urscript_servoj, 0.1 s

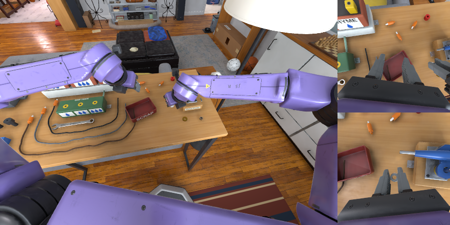R joints 115 18 70 105 68 62 39, 517 86 62, 39 28 -87, 58 -81 0, 21. L joints 133 66 65 129 57 92 35, 499 253 144, 50 0 -86, 0 -100 0, 45. Torso joints 736. Base. Head 10 54. Camera 142 43 515, 57 8 -82, 17 -99 2
servoj([2.0042, 0.3220, 1.2193, 1.8312, 1.1941, 1.0806, 0.6816]) # right
rq_move(198) # right
servoj([2.3160, 1.1487, 1.1420, 2.2456, 0.9944, 1.6109, 0.6026]) # left
rq_move(133) # left
set_torso([0.736])
set_base([0.000, 0.000, 0.0000])
set_head([0.1667, 0.9416])

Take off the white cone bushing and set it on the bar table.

servoj([1.9525, 0.2964, 1.1773, 1.8405, 1.1070, 1.0285, 0.7674]) # right
rq_move(255) # right
servoj([2.3170, 1.1490, 1.1424, 2.2476, 0.9945, 1.6119, 0.6031]) # left
set_base([0.000, 0.000, -0.0003])
